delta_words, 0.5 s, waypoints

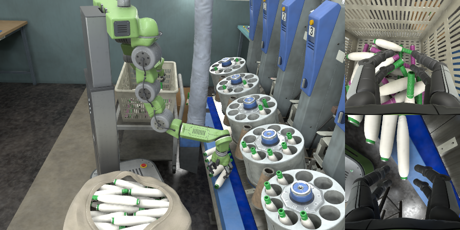R 292 1018 1159, 9 98 15, 86 0 -51, 52, tips 18 -34 146, 18 34 147, -18 34 147, -18 -34 147. L -86 931 2204, -2 81 59, 100 0 3, 36, tips 18 26 147, 18 -26 147, -18 -26 146, -18 26 146. Base. Camera 1566, 2 50 87, 100 -3 0

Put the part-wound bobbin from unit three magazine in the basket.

R right 0 open 1t500500500i500500500m500500500r500500500 L right 17 up 97 near 65 tipaway 7 cw 3 tipleft 7 close 1t500500500i500500500m500500500r500499500 B500500500
